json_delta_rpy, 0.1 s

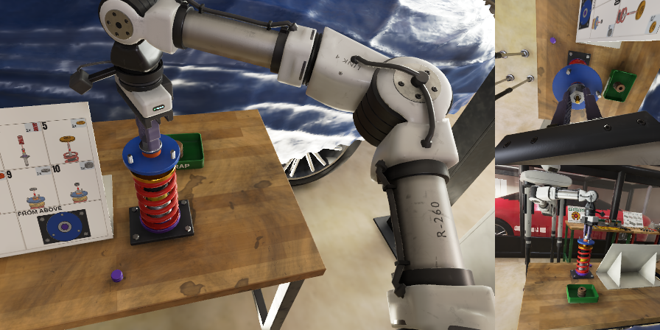R 796 123 1009, 0 0 -100, 97 22 0, 23. Camera 321 185 1446, 60 -34 -73, -40 -91 10

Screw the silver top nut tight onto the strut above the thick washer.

{"arm": {"grip": 0.44}}
